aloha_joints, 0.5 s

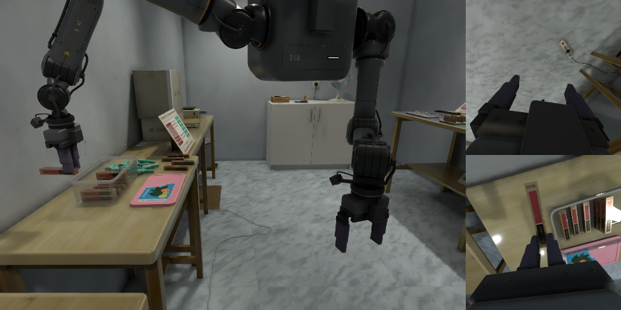R joints -22 116 -91 90 22 25 29, -17 -743 152, -5 1 -100, -94 34 5, 18. L joints 8 -6 -38 86 -1 -96 40, 390 -38 14, 0 0 -100, 0 -100 0, 94. Torso joints 441. Base. Camera 836 -485 408, -92 27 -29, 28 96 -1
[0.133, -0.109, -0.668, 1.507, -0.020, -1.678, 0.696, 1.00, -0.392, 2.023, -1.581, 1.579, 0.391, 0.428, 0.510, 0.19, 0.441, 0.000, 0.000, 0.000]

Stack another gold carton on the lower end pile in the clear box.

[0.133, -0.109, -0.668, 1.506, -0.020, -1.678, 0.696, 1.00, -0.394, 2.006, -1.725, 1.826, 0.538, 0.185, 0.284, 0.13, 0.441, 0.000, 0.000, 0.000]
